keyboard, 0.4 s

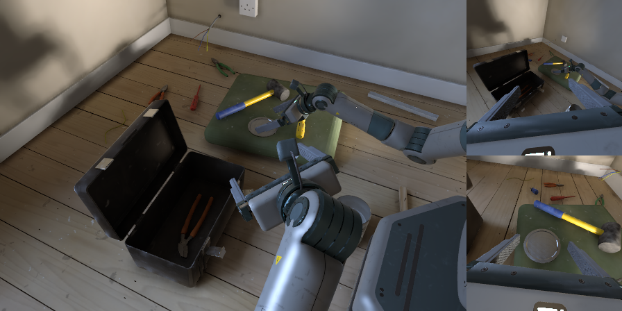R 120 897 1100, -64 66 39, 53 0 85, 128. L 61 506 480, -16 51 85, 89 -31 35, 128. Camera 1023, -1 70 71, 100 1 0

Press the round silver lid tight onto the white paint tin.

R> a7 f20 w4
